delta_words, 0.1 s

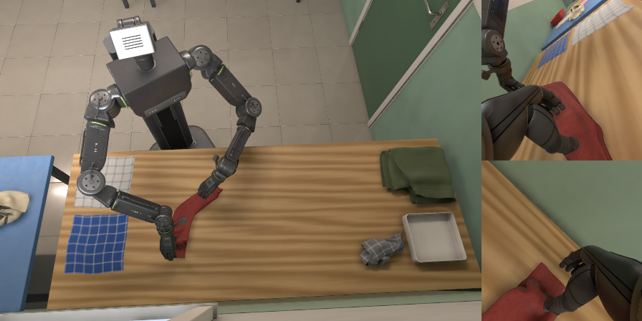R -288 1384 161, 0 100 -1, 5 -1 -100, 58, tips 13 8 105, 18 77 106, 3 79 105, -10 79 102, -23 79 90. L -155 1385 426, -4 100 -2, 82 5 57, 48, tips 13 -9 105, 18 -70 105, 3 -70 105, -11 -70 102, -23 -72 92. Base. Camera 2217, 0 92 38, 100 0 0

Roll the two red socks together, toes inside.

R away 6 tipaway 0 open 2t500497499i500499499m500495500r500496500l500497501 L right 0t500500500i500500500m500500500r500500500l500500500 B500500500
